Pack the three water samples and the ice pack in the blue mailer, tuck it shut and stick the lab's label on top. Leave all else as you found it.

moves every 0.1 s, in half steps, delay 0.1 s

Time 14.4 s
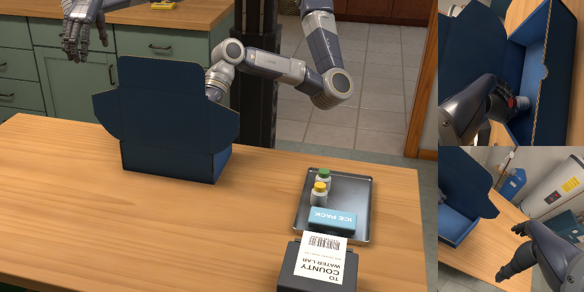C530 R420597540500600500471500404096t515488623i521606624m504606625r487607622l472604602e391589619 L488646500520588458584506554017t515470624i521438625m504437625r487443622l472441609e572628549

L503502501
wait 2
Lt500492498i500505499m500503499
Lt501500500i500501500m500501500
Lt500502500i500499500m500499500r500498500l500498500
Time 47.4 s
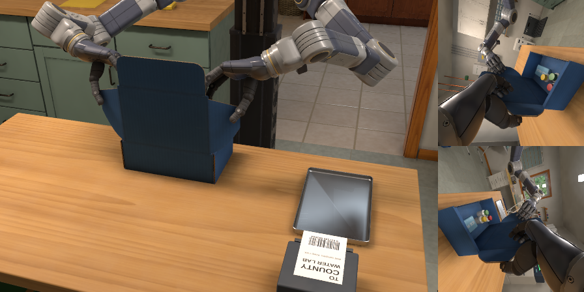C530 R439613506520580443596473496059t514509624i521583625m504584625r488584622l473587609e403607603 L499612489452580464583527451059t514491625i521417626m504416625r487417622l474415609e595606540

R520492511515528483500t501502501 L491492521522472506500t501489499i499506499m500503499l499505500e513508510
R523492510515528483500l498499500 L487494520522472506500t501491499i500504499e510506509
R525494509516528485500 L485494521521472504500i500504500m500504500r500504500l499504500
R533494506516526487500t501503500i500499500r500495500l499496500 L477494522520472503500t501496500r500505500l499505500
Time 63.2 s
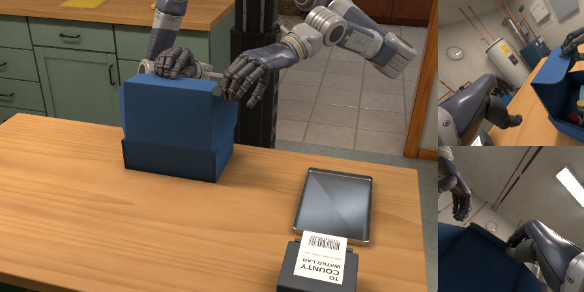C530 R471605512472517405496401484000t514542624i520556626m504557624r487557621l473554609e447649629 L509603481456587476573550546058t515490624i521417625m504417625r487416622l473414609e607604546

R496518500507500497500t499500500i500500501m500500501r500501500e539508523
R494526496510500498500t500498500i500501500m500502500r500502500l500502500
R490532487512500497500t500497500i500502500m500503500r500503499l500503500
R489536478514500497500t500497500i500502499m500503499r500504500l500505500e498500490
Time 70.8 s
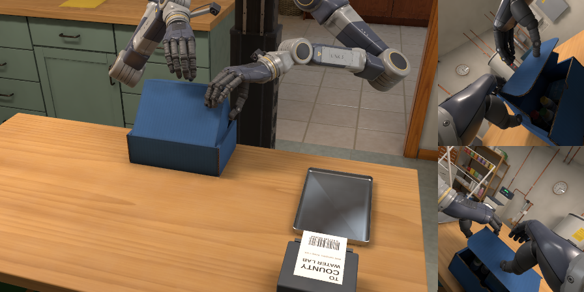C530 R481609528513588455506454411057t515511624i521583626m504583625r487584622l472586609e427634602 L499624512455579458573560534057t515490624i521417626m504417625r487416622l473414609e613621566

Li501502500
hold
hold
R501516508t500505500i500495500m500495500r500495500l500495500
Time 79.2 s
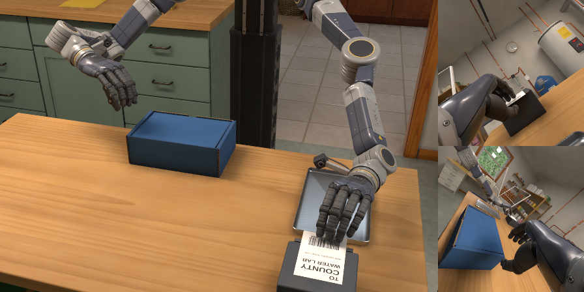C530 R440624519536587466569450447049t515515624i521579625m504579625r487580622l472582609e409624617 L545640416457556430529583548012t515467624i521440625m504440625r487442622l473438609e581603534

L504496505t500496500i500505500m500505500r500506499l500505500
L502498506498500501500t500496500i500505500m500505500r500505499l500505500
L501498504t499496500i500505500m500505500l500505500
Lt499495500i500505500m500505500l500505500
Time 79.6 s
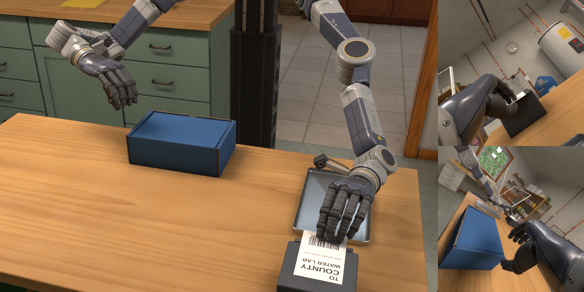C530 R440623519536587466569450447049t515515624i521579625m504579625r487580622l472582609e409624617 L545640416456556429529583548004t516464625i521445626m504445626r487448621l473444609e580603533

Lt499497500i500502500m500501500r500502500l500504500
Lt500493498i500502499m500501499r500503500l500504500
Lt501489496i500504498m501502498
Lr501501500
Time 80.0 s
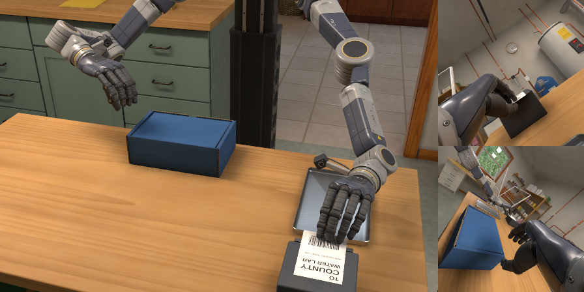C530 R440623519536587466569450447049t515515624i521579625m504579625r487580622l472582609e409624617 L545640416457556429529583547001t515463625i521446626m504446625r487449622l473448609e580603533

Lt501489497i500506498m500504499r501502499l500503500
Lt501491498i499507498
L500500504
L500482504t501491497
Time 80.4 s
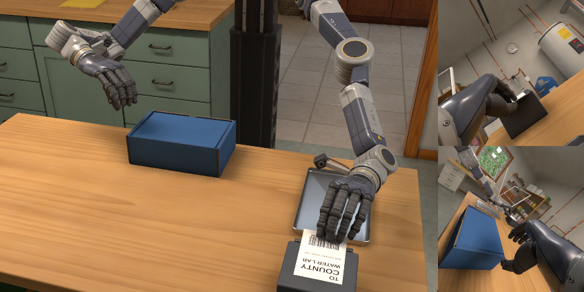C530 R440623519536587466569450447049t515515624i521579625m504579625r487580622l472582609e409624617 L545639416456555429529583547000t515461625i521447626m503446626r488449622l473451609e580603533

L497456503502500499500m501504498
L495428509507500495500
L491410516513500490500e573418505
L487404527517500489500
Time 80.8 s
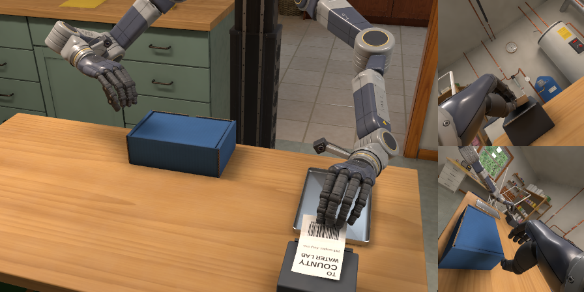C530 R440623519536587466569450447049t515515624i521579625m504579625r487580622l472582609e409624617 L544626417459561432532579552000t515459624i521448626m504448625r488451621l473451609e595592535

L474410538520500490500
L461438554517498495500
L447468573513498501500
L439486585511498506500
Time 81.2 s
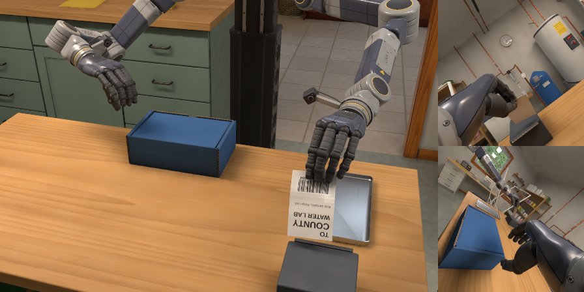C530 R440624519536587466569450447049t515515624i521579625m504579625r487580622l472582609e409624617 L536612429462570440534571562000t515459624i521448626m504448625r488451621l473451609e607581539

L440492587509498505500
L442494586507496506500
L442496586507496506500e483598528
L440496587507496506500e477574522
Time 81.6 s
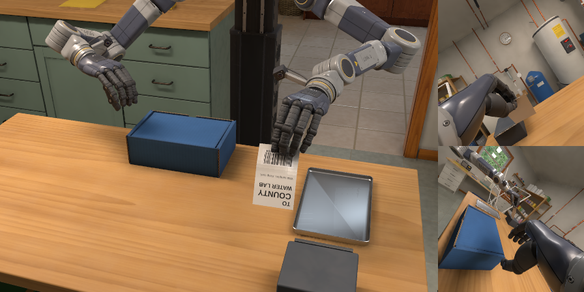C530 R440623519536587466569450447049t515515624i521579625m504579625r487580622l472582609e409624617 L523611448461572443529568567000t515459624i521448626m504448625r488451621l473451609e608605547

L439494585507496506500e470562516
L441496584507498506500
L441498584507498506500
L442498586507496506500
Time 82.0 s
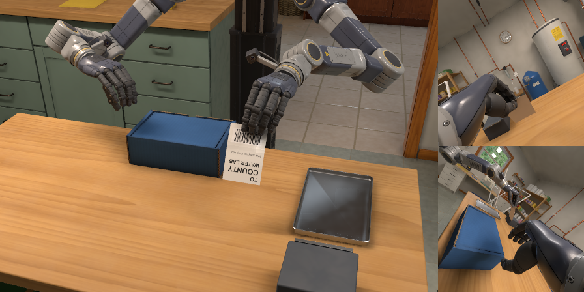C530 R440623519536587466569450447049t515515624i521579625m504579625r487580622l472582609e409624617 L510610467459573446523566571000t515459624i521448626m504448625r488451621l473451609e601619552

L442500586502498506500e457542511
L442502586495500504500t502494498r500499500e457544517
L440506587489500504500e453552528
L441508588487500505500e450554537
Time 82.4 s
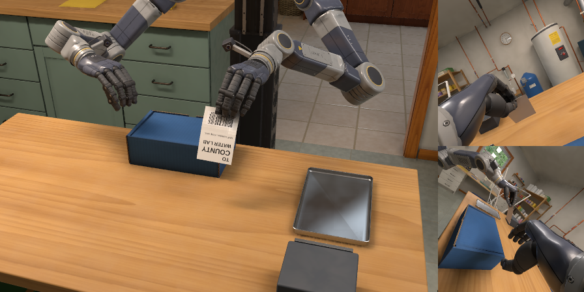C530 R440623519536587466569450447049t515515624i521579625m504579625r487580622l472582609e409624617 L497611486457570443520569570000t515459624i521448626m504448625r488450621l473451609e591630556

L443508588484500504500e450550542
L442508586482500503500e451544544
L442508586483500505500e453538545
L444510585484500504500e456532541
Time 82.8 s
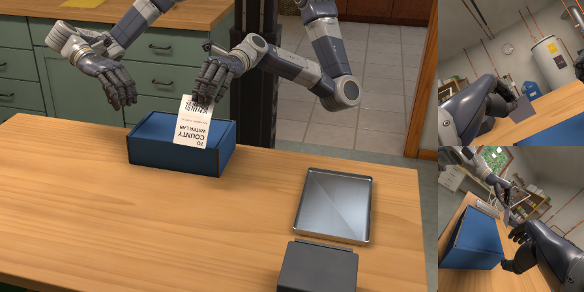C530 R440623519536587466569450447049t515515624i521579625m504579625r487580622l472582609e409624617 L484612505455561435517578561000t516459624i521448626m504448625r488450621l473451609e580640567

L444510585484500504500e460524533
L462506561488500503500e473514519
L486500525e491506506
L501498504498502501500e499500498
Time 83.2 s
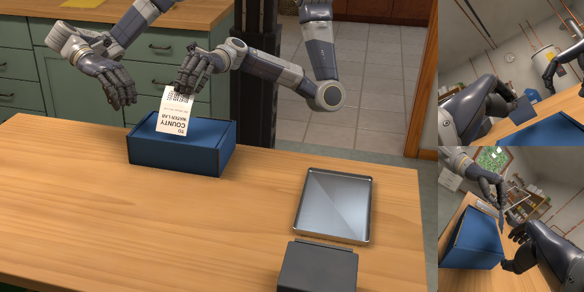C530 R439624519536587466569450447049t515515624i521579625m504579625r487580622l472582609e409624617 L475614517454554430516583554000t516459624i521448626m504448625r488450621l473451609e574644572

L504498499
hold
hold
hold
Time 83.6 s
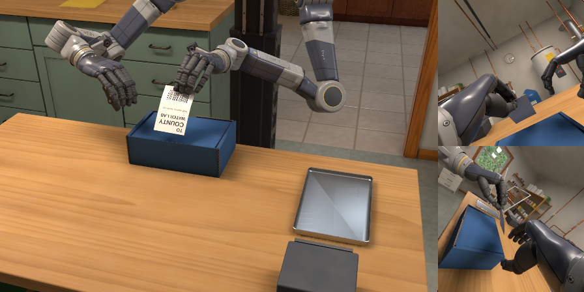C530 R440623519536587466569450447049t515515624i521579625m504579625r487580622l472582609e409624617 L475614517453554430516583554000t516459624i521448626m504448625r488450621l473451609e574644571

L503500501
L504502500
hold
hold
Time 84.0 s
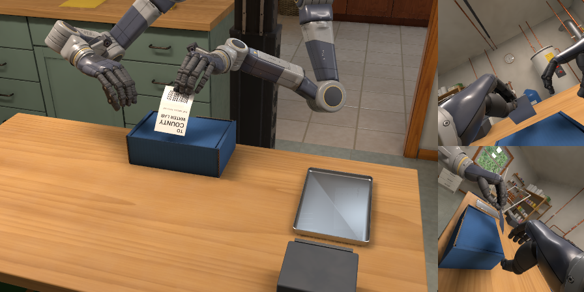C530 R440623519536587466569450447049t515515624i521579625m504579625r487580622l472582609e409624617 L475614517453554430516583554000t516459624i521448626m504448625r488450621l473451609e574644572

hold
Rt508504501i500506500m500502501
Rt534520497i501519499m500515502r500507500l500502500
Rt552543484i503543489m500540499r498527499l497508498
Rt546562466i504553476m500559486r497548489l492526489
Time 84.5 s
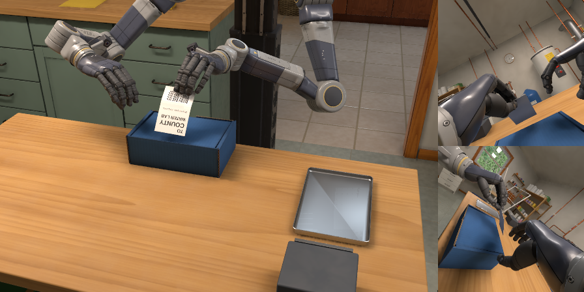C530 R440623519536587466569450447051t547532622i523600624m504596628r487589622l472584609e409624617 L475614517453554430516583554000t516459624i521448626m504448625r488450621l473451609e574644572

Rt514568455i504542475m501556477r496549482l489534481
Rt490551463i502521484m501534479r497532483l491530479
Rt489525481i501508492l495516487
Rt492507497i498497503m500500499l499506493
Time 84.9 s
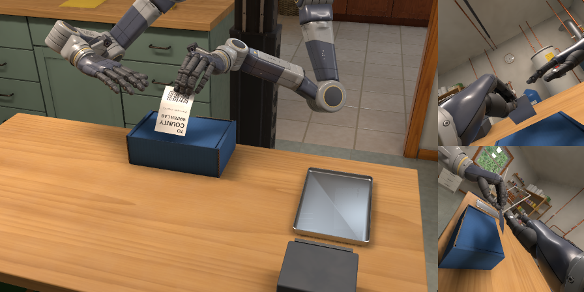C530 R440623519536587466569450447031t562600576i526641600m505651605r483638605l461621588e409624617 L475614517453554430516583554000t516459624i521448626m504448625r488450621l473451609e574644572

Rt496491508i493472521m499469518r501487509l500498501
Rt489477513i491439529m499423516r503446516l503471517
Rt479463509i493420520m501401479r506410490l511432506
Rt465457497i498434505m503426451r506421457l515423476
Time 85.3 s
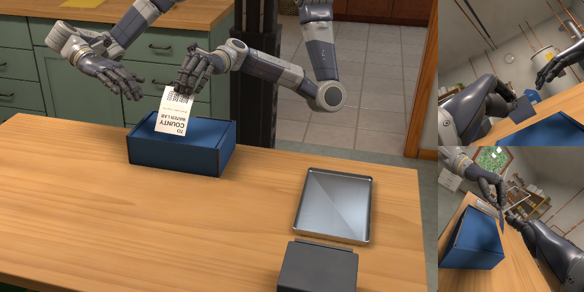C530 R440624519536587466569450447000t557589586i517586628m504575620r486583619l465590605e409624617 L475614517453554430516583554000t516459624i521448626m504448625r488450621l473451609e574644572

Rt466458496r504456451l512449459
Rt468456494i501482496l507483468
Rt472458491i500492498l504498488 Lt503494498i500506497m500502499
Rt474460491i499493498m500500499r500500494l502500494
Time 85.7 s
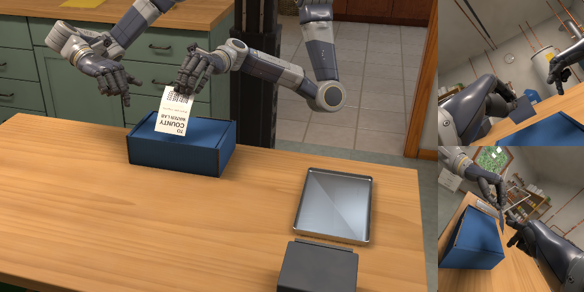C530 R439623519536587466569450447000t552587591i516557627m506543575r490539571l478538564e409624617 L475614517453554430516583554000t516459624i521448625m504448625r488450621l473451609e574644572

R510500498t475460491i499494498 L503510503
R517504493t484456484i498494498l500501497 L503526503
R522506491t491465494i498499499 L506534509
R524506490t495490498i498499500l500500499 L507534519
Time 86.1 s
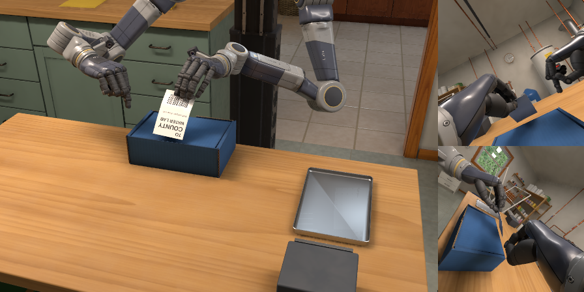C530 R442625518536587466569450447000t527548581i517550625m506543574r490540566l478539560e410625616 L476619517453554430516583554000t516460624i521448625m504448625r488450621l473451609e576646577

R524506490t498495499i499496499e501498491 L510532524
R522506491t498497499 L508530525e512506534
R522506491t497498499i499498499 L508530525e516502517
R522506491500498500500i499500500 L509532522e519498505
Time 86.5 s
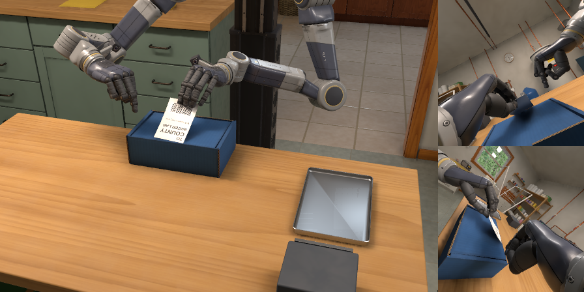C530 R447626515536587466569450447000t524544580i517547624m506543574r490540566l478538560e410625615 L477626523453554430516583553000t516460624i521448625m504448625r488450621l473451609e579647585

R522506489t498500500 L509534518502498499500e518494497
R523506488 L506534515504498499500
R536508488t499500500 L504524509504500499500
R551508488t499500500i500499500 L502510506
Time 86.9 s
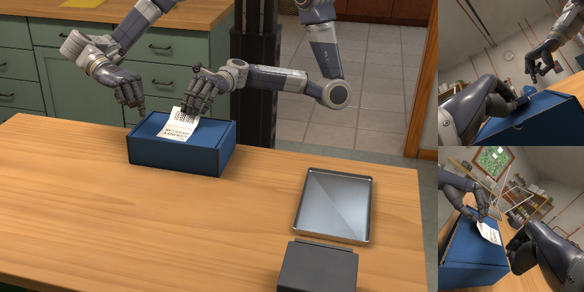C530 R453628512537587466569450447000t522544580i517548625m506543574r490540566l478538560e412625612 L478633526454555431516582555000t516460624i521448625m504448625r488450621l473451609e582646584

R561508486
R563508485
R561510486e510502481
R557512486e510502481
